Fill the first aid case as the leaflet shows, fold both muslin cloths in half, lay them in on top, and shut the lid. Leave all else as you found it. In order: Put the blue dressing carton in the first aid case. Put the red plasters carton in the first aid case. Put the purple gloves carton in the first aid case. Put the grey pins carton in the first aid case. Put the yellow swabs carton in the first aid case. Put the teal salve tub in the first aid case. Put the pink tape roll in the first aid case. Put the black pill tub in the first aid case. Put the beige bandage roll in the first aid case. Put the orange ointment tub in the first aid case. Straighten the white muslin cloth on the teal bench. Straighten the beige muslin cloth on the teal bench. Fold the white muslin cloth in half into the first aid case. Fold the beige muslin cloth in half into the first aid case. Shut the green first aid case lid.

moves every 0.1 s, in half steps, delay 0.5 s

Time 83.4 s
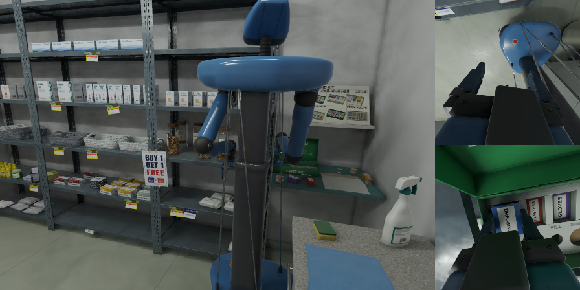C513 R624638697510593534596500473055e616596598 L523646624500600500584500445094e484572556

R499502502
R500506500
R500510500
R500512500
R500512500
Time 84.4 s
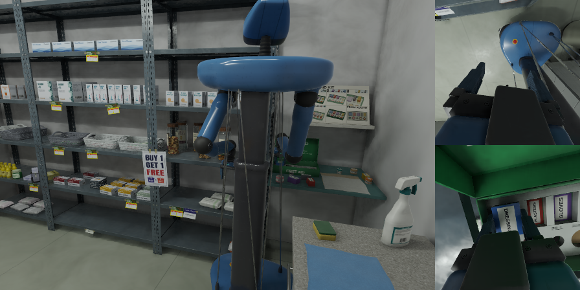C513 R624639698510593534596500473055e616595599 L523646624500600500584500445094e484572556

hold
R500502500
R500502500500500500506
R500504500
hold
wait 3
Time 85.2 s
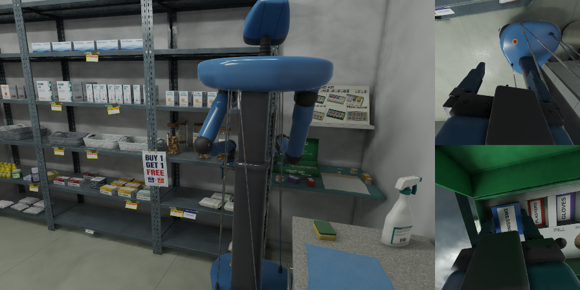C513 R624641698510593534596500473055e616596598 L523646624500600500584500445094e484572556

hold
hold
R498502499
R498498499
R500490500
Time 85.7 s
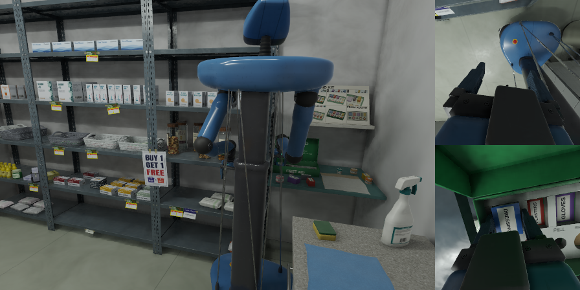C513 R625641698510593534596500473060e617596598 L523646624500600500584500445094e484572556

R499476502
R500464500
R498450493
R497442489
R498462493
R501488498
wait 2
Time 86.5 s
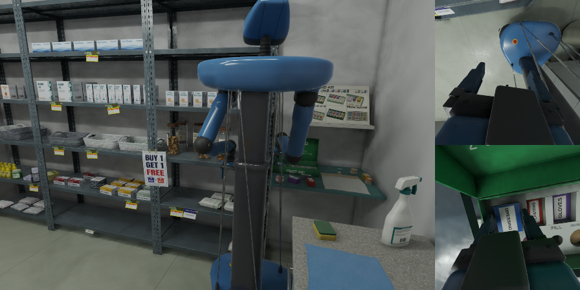C513 R624638698510593534596500473061e616595599 L523646624500600500584500445094e484572556

R503500488
R507498473498498499500
R514496456496496501500
R518496441493496502500
R521496429491496502500
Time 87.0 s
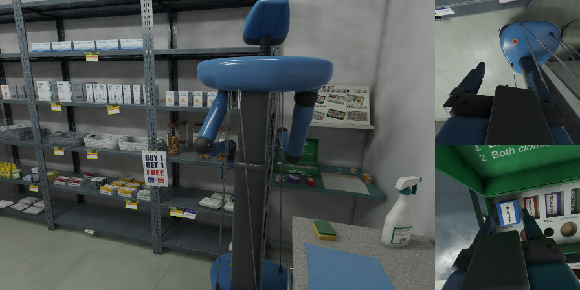C513 R624629696510593534596500473061e616595599 L523646624500600500584500445094e484572556

R523496421491496502497
R526496418491496502500
R527496416489496501500
R525496416489494501500
R526496418489494501500
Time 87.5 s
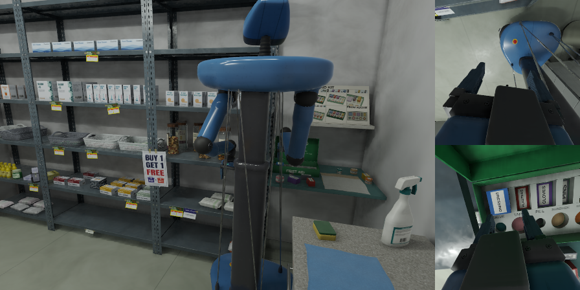C513 R627628685508595531597500475061e617597593 L523646624500600500584500445094e484572556

R528500419491496502500
R530506419493496502500
R533510422494496500500
R533510422494496500500
R533510422494498500500
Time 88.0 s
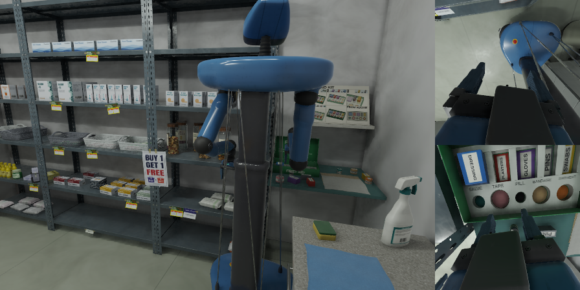C513 R634627662505597523598500480058e617600577 L523646624500600500584500445094e484572556

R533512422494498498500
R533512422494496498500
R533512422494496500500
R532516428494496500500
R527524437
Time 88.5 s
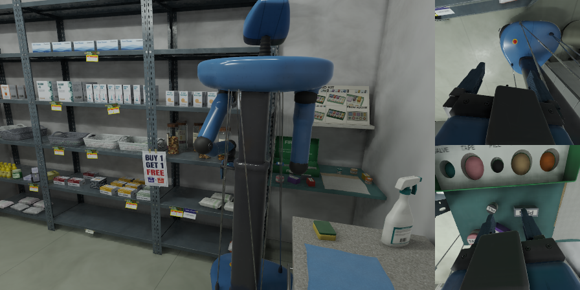C513 R643629640502598518599500484058e612599563 L523646624500600500584500445094e484572556

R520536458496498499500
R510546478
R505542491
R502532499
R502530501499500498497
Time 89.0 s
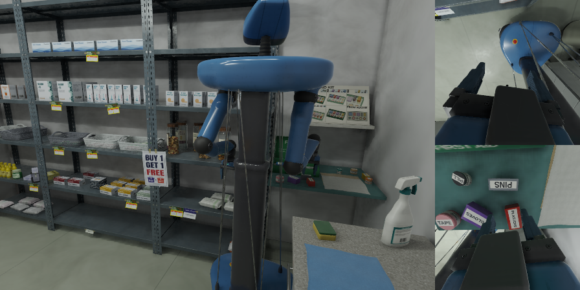C513 R652632620501599514599500488058e602597554 L523646624500600500584500445094e484572556

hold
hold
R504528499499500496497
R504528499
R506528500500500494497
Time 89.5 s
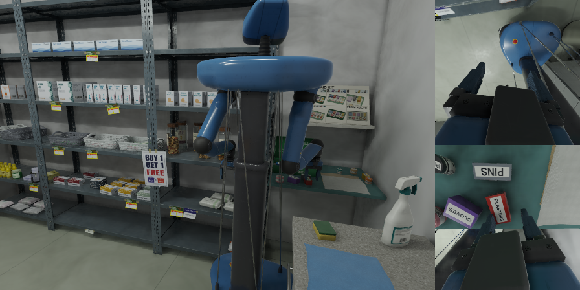C513 R653639615501599513599501488058e598596553 L522646624500600500584500445094e484572556

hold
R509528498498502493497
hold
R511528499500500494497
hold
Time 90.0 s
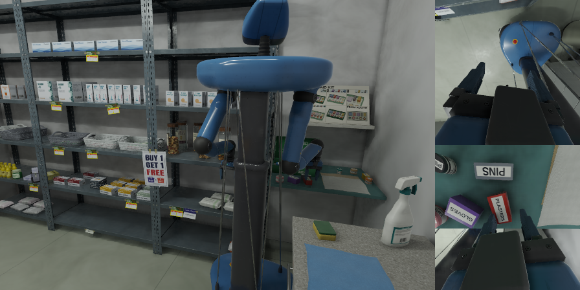C513 R652639615499599513599503489050e598596553 L522647624500600500584500445094e484572556

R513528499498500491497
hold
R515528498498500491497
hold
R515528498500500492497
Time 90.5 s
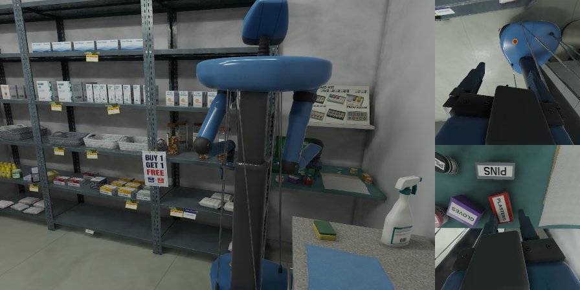C513 R652639615498599513599504488046e598596553 L522647624500600500584500445094e484572556

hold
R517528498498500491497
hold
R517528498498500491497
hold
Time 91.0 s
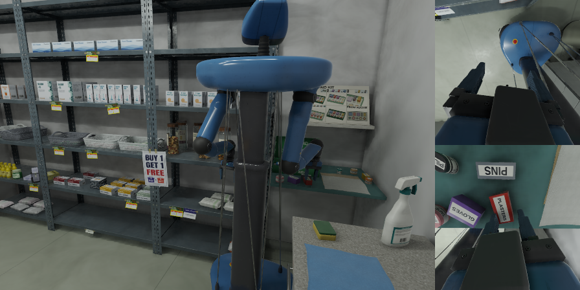C513 R652639615498599512599503488044e598596553 L522647624501600500584500445094e484572556

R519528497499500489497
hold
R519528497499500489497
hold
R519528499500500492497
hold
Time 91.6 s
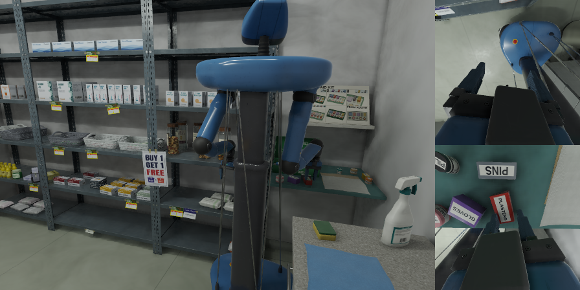C513 R651639615498599513599504488041e598596553 L522647624501600500584500445094e484572556

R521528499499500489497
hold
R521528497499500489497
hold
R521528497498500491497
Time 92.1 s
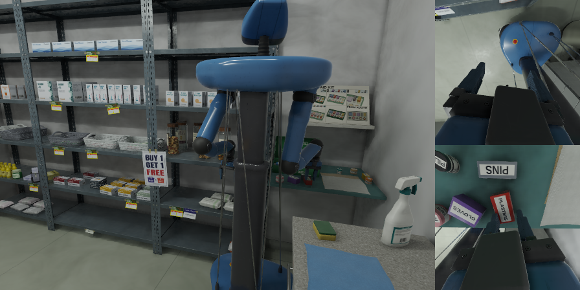C513 R651639615497599513599504488039e598596553 L522647624501600500584500445094e484572556

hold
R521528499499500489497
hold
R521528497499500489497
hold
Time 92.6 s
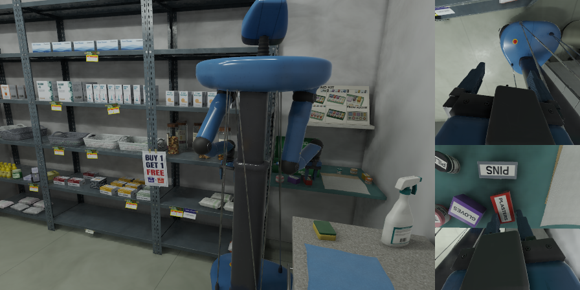C513 R651639615498599513599504488038e598596553 L522647624501600500584500445094e484572556

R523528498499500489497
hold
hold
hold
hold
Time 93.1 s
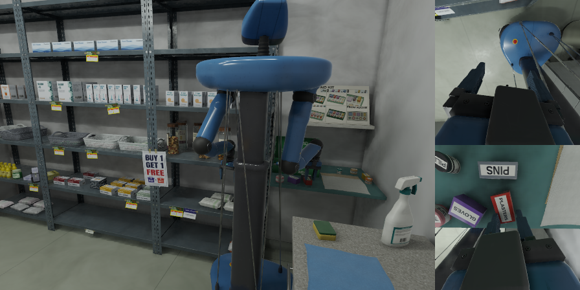C513 R651639615498599513599504488037e598596553 L522647624501600500584500445094e484572556

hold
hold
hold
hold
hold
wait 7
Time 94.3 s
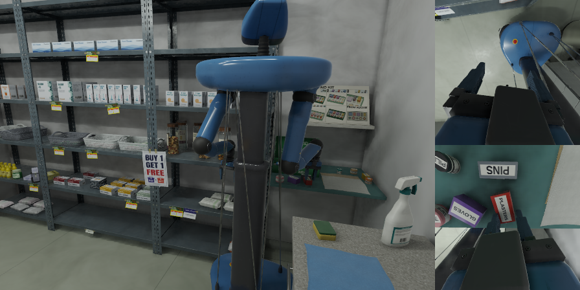C513 R651639615498599513599504488037e598596553 L522647624501600500584500445094e484572556

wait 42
R515516500
R508504502499500489503
R502490507
R501476513500500494528
R496472515497500497500
R493478517494500498500
R497488512
R502498507
R503502503
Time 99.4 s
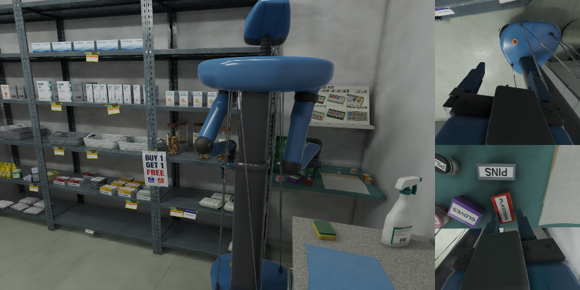C513 R652638616501599512599501488047e598596551 L524646624500600500584500445094e484572556

hold
hold
hold
R498508501502494501497
R497516503502488501500
